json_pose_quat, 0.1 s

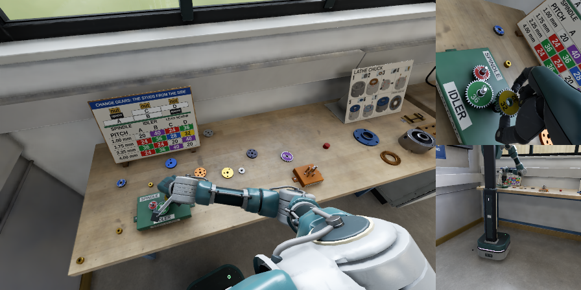R 446 23 926, 0 1 -100, 90 43 1, 26, tips 16 19 107, 16 75 107, 6 45 63, -10 43 56, -22 42 51. Base. Head -25 51. Camera 122 -35 1601, 57 -26 -78, -42 -91 0
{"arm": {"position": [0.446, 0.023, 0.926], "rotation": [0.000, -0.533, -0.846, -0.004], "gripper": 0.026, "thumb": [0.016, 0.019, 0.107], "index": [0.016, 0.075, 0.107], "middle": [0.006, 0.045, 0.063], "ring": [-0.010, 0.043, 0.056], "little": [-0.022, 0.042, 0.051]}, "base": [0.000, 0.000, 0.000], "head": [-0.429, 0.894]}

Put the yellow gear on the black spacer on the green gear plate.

{"arm": {"position": [0.445, 0.023, 0.915], "rotation": [0.001, -0.532, -0.847, -0.002], "gripper": 0.011, "thumb": [0.017, 0.033, 0.103], "index": [0.018, 0.061, 0.102], "middle": [0.006, 0.044, 0.063], "little": [-0.021, 0.041, 0.051]}}
